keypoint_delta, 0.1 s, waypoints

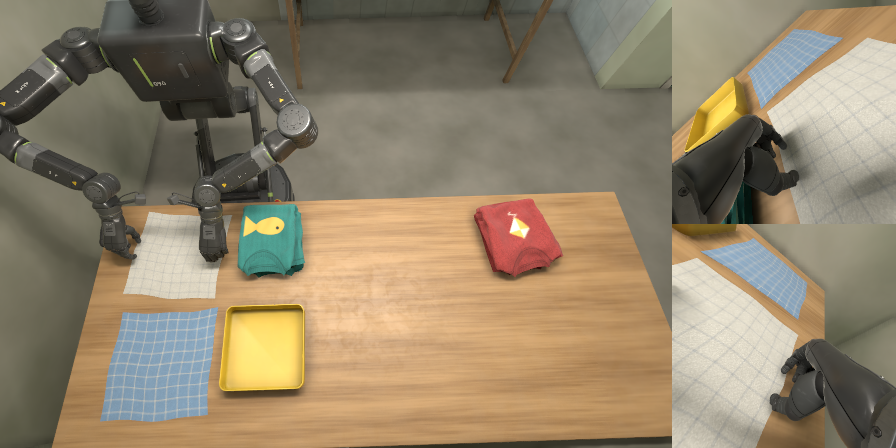R -637 1053 408, 3 100 1, -4 2 -100, 21, tips 15 22 124, 15 72 125, 7 43 74, -10 40 66, -21 39 59. L -385 1052 398, -4 100 2, 4 -2 100, 22, tips 15 -21 125, 15 -72 126, 6 -43 74, -9 -40 66, -21 -39 59. Base. Camera 1074, -1 91 42, 100 1 0

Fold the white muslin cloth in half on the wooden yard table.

R500504495500500506500500498t499500500i500500500m500501499r500500500l500500500 L499502496502500496502500504t500499500i500500500m500500500r500500500l500500500 B500500500
